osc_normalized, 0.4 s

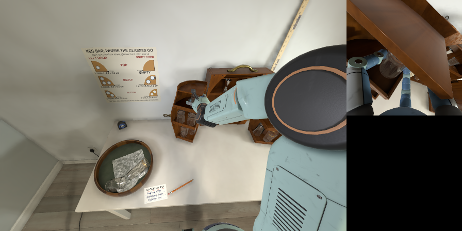R 622 25 375, 94 -10 -33, -9 -99 5, 37, tips 0 -49 147, 11 12 150, -9 12 149. Base. Head -3 43. Camera 53 206 784, 73 -4 -68, -5 -100 0

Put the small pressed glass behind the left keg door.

[0.000, 0.000, 0.000, 0.000, 0.000, 0.000, 0.21, 0.000, -0.246, 0.019, 0.077, 0.095, 0.025, -0.061, 0.098, 0.024, 0.000, 0.000, 0.000, 0.000, 0.000]
